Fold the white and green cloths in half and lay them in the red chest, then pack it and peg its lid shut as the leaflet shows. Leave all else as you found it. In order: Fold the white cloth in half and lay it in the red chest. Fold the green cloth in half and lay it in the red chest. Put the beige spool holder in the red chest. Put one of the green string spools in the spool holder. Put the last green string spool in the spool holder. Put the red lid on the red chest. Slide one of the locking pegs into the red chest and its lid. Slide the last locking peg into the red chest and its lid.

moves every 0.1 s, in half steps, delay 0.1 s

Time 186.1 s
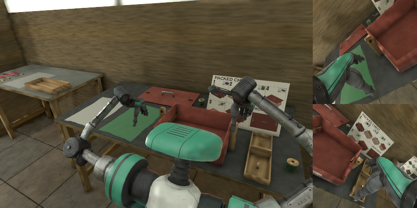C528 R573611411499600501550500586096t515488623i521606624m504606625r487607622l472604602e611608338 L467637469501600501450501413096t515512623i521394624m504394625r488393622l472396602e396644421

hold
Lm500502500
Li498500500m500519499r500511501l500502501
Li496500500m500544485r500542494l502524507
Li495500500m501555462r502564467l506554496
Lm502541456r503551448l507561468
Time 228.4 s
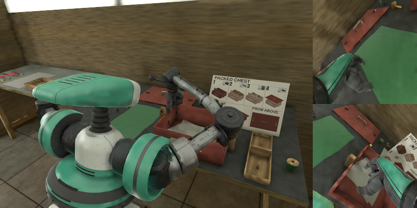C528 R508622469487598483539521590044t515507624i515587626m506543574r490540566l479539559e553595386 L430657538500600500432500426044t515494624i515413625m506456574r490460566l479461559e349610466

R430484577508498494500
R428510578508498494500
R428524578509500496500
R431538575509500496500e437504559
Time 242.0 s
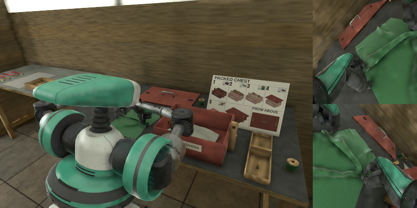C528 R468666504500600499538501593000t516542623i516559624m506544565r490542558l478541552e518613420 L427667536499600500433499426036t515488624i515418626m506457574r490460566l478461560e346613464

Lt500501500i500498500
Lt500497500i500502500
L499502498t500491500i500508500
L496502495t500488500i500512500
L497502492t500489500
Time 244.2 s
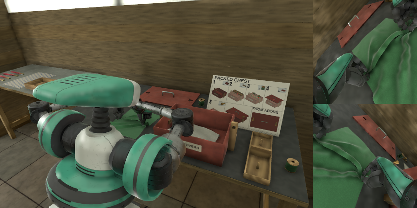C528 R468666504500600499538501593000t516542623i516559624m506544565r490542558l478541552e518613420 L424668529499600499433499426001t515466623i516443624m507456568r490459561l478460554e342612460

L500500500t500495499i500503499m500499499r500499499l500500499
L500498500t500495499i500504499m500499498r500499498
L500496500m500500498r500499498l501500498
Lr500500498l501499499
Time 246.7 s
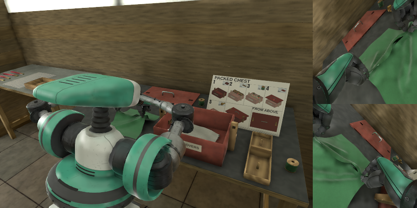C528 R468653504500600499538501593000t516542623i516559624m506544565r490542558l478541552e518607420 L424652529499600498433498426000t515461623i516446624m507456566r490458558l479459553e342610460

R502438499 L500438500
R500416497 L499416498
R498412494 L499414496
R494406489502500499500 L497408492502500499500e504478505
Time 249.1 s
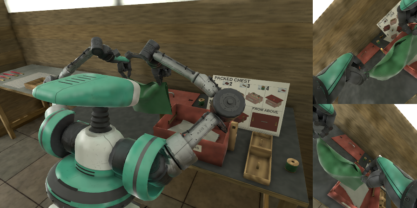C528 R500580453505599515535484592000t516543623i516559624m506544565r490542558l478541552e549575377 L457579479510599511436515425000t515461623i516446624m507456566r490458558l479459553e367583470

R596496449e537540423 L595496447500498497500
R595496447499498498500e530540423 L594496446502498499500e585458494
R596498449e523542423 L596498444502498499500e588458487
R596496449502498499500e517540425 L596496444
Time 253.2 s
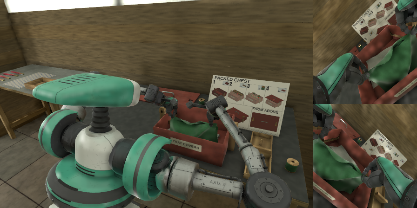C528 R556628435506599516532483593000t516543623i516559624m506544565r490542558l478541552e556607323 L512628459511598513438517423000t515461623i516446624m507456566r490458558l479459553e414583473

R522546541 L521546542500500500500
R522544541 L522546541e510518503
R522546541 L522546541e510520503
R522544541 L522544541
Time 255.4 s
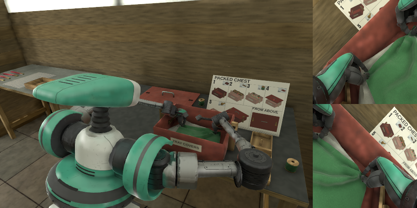C528 R573664466506598516532483593000t516543623i516559624m506544565r490542558l479541552e563614351 L529663491511598513438517423000t515461623i516446624m507456566r490458558l479459553e424604474

Rt499488502i499504501m500499508r500497505l500499503 Lt500508501i499491501l500500504
Rm500499506r500498504 Ll500500503
Rt500496500m500500505r500499503l500500502 Lm500500502r500500502
Lm500500502r500500502l500500501
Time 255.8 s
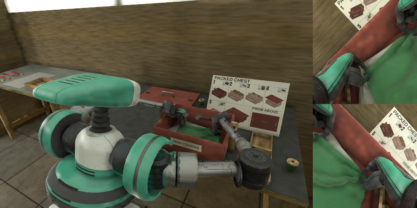C528 R573664466506598516532483593006t515532625i515563626m506543572r490540563l479540556e563614351 L529663491511598513438517423006t515469624i516438625m506457571r490459562l479460557e424604474

Rr500500502 Lm500500502r500500502l500501501
Rt500499500r500501501l500500501 Lm500500502r500500502
hold
R503498508l500499501 L505496506l500500501
R509494518 L510494517
R510478520 L511480519
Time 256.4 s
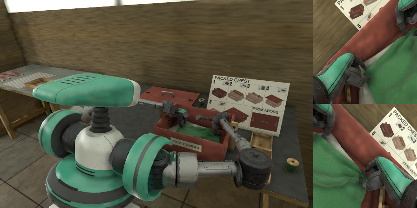C528 R573663467506598516532483593008t515531624i515563626m506544574r490540566l478540559e563614352 L529663491511598513438517423008t515470624i515437626m506457574r490459565l478461559e424604474

R507456512 L507458512e502478496
R501438502 L500436503r500501501e496466498
R495426494 L495426494e492462499
R491420484 L490420487
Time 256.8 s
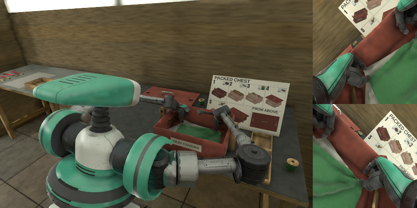C528 R575655470506598516532482593008t515530624i515563626m506544574r490541566l478539559e563612354 L531655494511598513438517423008t515470624i515437626m506457574r490459566l478461559e425601474

R489408478 L489406481
R487404475e499468481 L487404475
R487408475e499474488 L485408473
R489424478e498480491 L489424478
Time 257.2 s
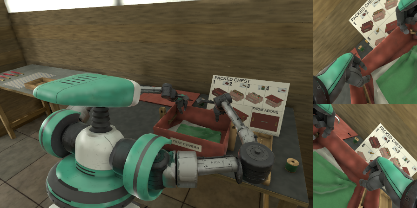C528 R572637466506598517532482593008t515530624i515563626m506544574r490541566l478539559e563607351 L528637490511598513438517423008t515470624i515437626m506457574r490460566l478461559e422592473

R492450486 L492448486
R497466492 L497468492
R498486497 L498486497
R499492498 L499492498
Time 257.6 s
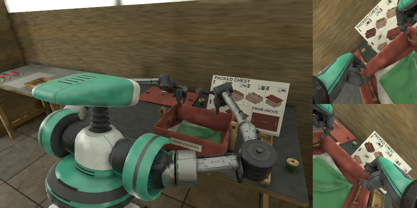C528 R570625462506598517532482593008t515530624i515563626m506544574r490541566l478539559e562604350 L526625487511598513438517423008t515470624i515437626m506457574r490460566l478461559e420587472

hold
hold
hold
Rt500499500i500503500
Rt500490502i500513502m499501511
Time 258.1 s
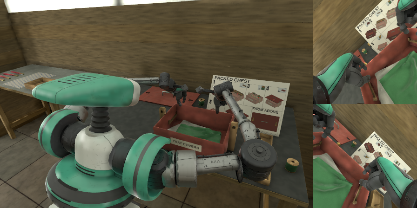C528 R570624462506598516532483593008t515530624i515563626m506544574r490541566l478539559e562604350 L526624486511598513438517423008t515470624i515437626m506457574r490460566l478461559e420587472

Rt500475502i503527502m498513534
Rt500464499i506534499m498542547
Rt501467497i505529497m500554538
Ri506517496m502548516
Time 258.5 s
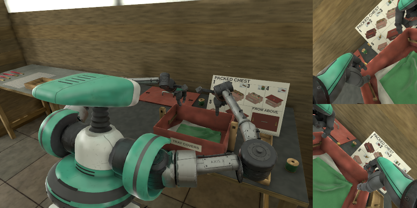C528 R570624462506598516532482593049t515508627i518589628m505556609r490541566l478539559e562604350 L526624486511598513438517423008t515470624i515437626m506457574r490460566l478461559e420587472

Rt500491498m502527502
hold
Ri501501500
R505486494t500505501i500490501m500492500 L486492501
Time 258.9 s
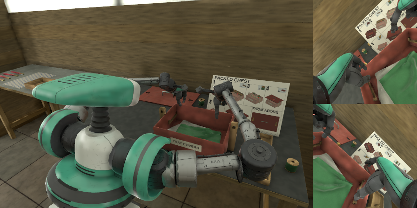C528 R570624462506598516532482593096t515488623i523605624m506605625r490541566l478539559e562604350 L526624486511598513438517423008t515470624i515437626m506457574r490460566l478461559e420587472

R517464483498500501500t500511501i500484501m500488500 L458478504
R537456465497502502500t500515501i500485501m500488500e499492496 L429470505498500501500e433482514
R555468447496504501500t500513500i500488500m500488500e498496467 L405470506497502502500
R570488433494506502500t500512500i500487500m500488500 L393476507495502504500
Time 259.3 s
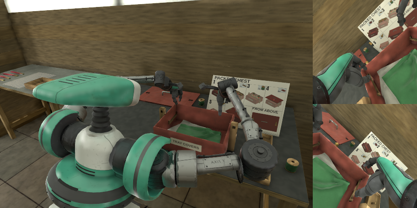C528 R574618458505599515533484593080t515498624i524591625m506595625r490541566l478539559e562603349 L518620487511599513438517423008t515470624i515437626m506457574r490460566l478461559e413585474

R575504430492506503500t500513500i500488500m500488500 L390482509496502505500
R576516431492506503500t500513500i500488500m500488500 L390484509496504505500e396504504
R575524433494506502500t500511500i500489500m500488500 L389488508495504504500e395504496
R572530432494506502500t500510500i500495500m500488500 L389486508495502504500
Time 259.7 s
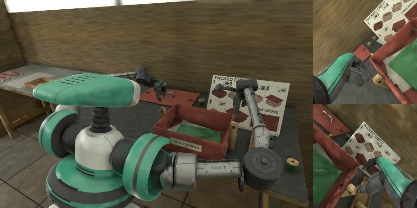C528 R590619444504599511537489592049t515514624i524576625m506580625r490541566l478539559e561604340 L496616489509599511436514424008t515470624i515437626m506457574r490460566l478460559e391585477

R568540435492506503500t500508500i500496500m500495500 L389488508495502504500
R568550440492506503500t500503500i500498500m500496500 L390488509496502505500
R561562445492506503500t500503500 L388492510496504505500
R548568454494506502500t501508498i500496499m500494498r500500499 L388492510494504505500
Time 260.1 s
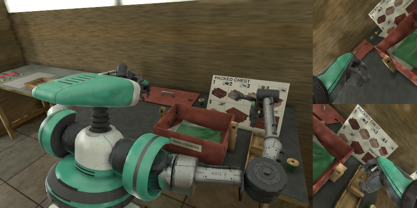C528 R604627430502600506541494591031t515524624i524569625m506570625r490541566l478539559e560606333 L472614490508599509435512425008t515470624i515437626m506457574r490460566l478461559e369589474

R535574467494504502500t500501500i500499500m500499500r499500500 L389490508
R522570479494504502500m500501500 L389490508496502505500
R512556489496504501500r500500501 L388492510496502505500
R506536495t500499500i500501500 L388492510495504504500
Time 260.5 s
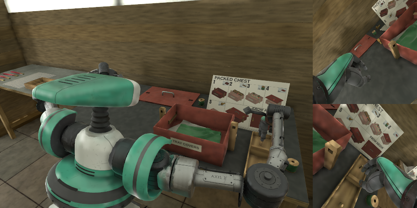C528 R612642422500600501544499590026t515526624i524567625m506567625r490540566l478539559e559608330 L449612492505600506433508426008t515470624i515437626m506457574r490460566l478460559e350596465

L387492509495504504500
L389492508496502505500
L390492509496502505500
L393492510496502505500
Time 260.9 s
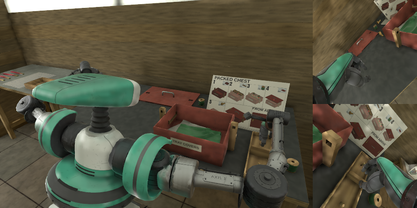C528 R613647422500600500545500589028t515525624i524568625m506568625r490540566l478539559e559609329 L425611494503600503431505427008t515470624i515437626m506457574r490460566l478461559e335604452

L399492508495502504500e470530455
L418492506497502502500e479526468
L441494504497502502500e489518478
R500498500 L462496503e493506488
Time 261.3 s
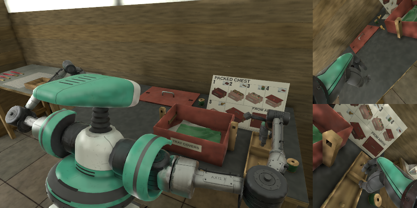C528 R613647422500600500545500589028t515525624i524568625m506568625r490540566l478539559e559609329 L404609496501600501430502429008t515470624i515437626m506457574r490460566l478460559e328610442

L480500503e497502492
Le499500498
L498500501
hold
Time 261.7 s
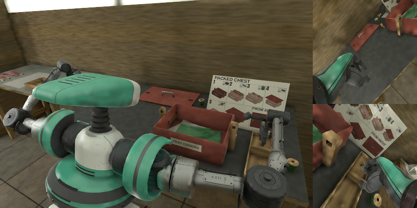C528 R613647422500600500545500589028t515525624i524568625m506568625r490540566l478539559e559609329 L399609496501600500430500429008t515470624i515437626m506457574r490460566l478460559e327611439

hold
hold
R500520500
R500540503498502501500
R500550503
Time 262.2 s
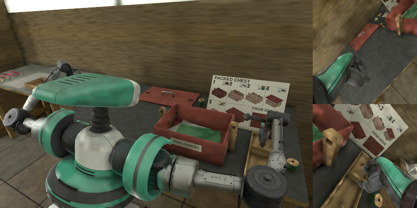C528 R613650422500600500545500589028t515525624i524568625m506568625r490540566l478539559e559609329 L399609496500600500430500429008t515470624i515437626m506457574r490460566l478460559e327611440

R501548502t500502500i500498500m500498500
R500544500t500504500i500496500m500496500
R499536498m500496500
R499522498t500504500i500496500m500496500
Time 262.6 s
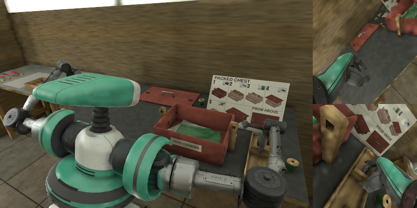C528 R613660422500600499546501589023t515528624i524566625m506566625r490540566l478539559e559611330 L399609496500600500430500429008t515470624i515437626m506457574r490460566l478460559e327611440

Rt500503500i500496500m500496500
Rt500503500i500496500m500496500
Rt500503500i500501500m500495500
Rt500503500i500501500m500501500
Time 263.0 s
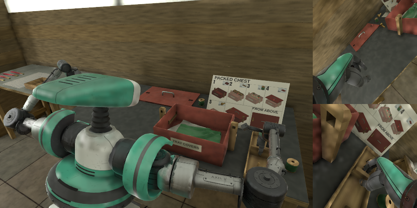C528 R613661422500600500546501589015t515532624i524562625m506561625r490540566l478539559e559611329 L399609496500600500430500429008t515470624i515437626m506457574r490460566l478461559e327611440

Rt500503500
Rt500503500
Rt500504500
Rt499500500
Rt500504498i500497499m500497499r500500499
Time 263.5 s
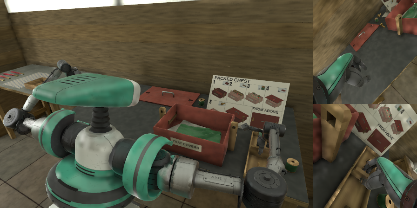C528 R613661422500600500546501589013t516535624i524564625m506563625r490540566l478539559e559611329 L399609496500600500430500429008t515470624i515437626m506457574r490460566l478461559e327611440

R500494500t501509497i499494499m500495498r500500497l501501498
R498468501500496500500t501513496i499493498m500493498
R498436504500490497500m500494498r500500497l501501497
R495410504499480496500i499493498m500494498r500500497 L499498498
R492396506498470497500m499493497r500500497l500500498
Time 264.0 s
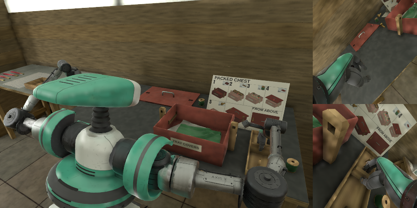C528 R613655422500600500543500590010t515537624i524562625m506561625r490540563l479540557e559610330 L399609496500600500430500429008t515470624i515437626m506457574r490460566l478460559e327611440

R487392510498464497500r500500497l500500498e509478526
R483394515499462496500r500500497l500500498
R477396519499462496500
R471402524498462497500r500501497l500501498
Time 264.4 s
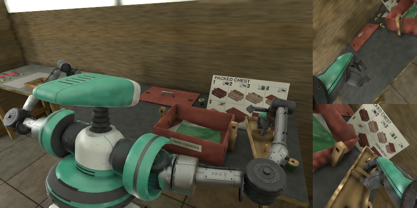C528 R611633424504600499520500598010t515537624i524562625m506561625r490540560l479540554e560606335 L399609496500600500430500429008t515470624i515437626m506457574r490460566l478460559e327611440

R461408531499462496500
R454414539499464496500
R444426546499464496500r499501499l500501498
R436436552499462496500e498470551
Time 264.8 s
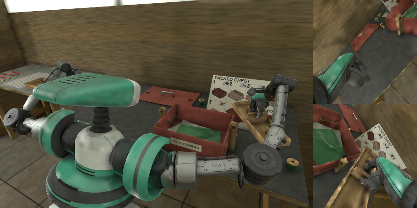C528 R603614431507600500492501600010t515537624i524562625m506561625r490541557l478541552e562601346 L399609496500600500430500429008t515470624i515437626m506457574r490460566l478460559e327611440

R428454558501462494500e496474548
R424466561502464496500r500501499e496480548
R420482564502464496500
R420494567502464496500
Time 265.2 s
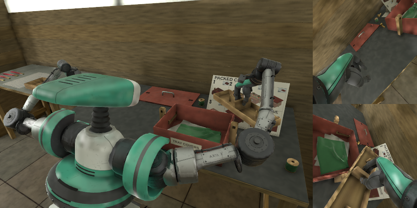C528 R589604443511599503465501594010t515537624i524562625m506561625r490542556l478542551e561596357 L399609496500600500430500429008t515470624i515437626m506457574r490460566l478460559e327611440

R420504567502462496500
R419508565503462498500
R420514564503462498500e488498551
R422522563503464498500e486500552
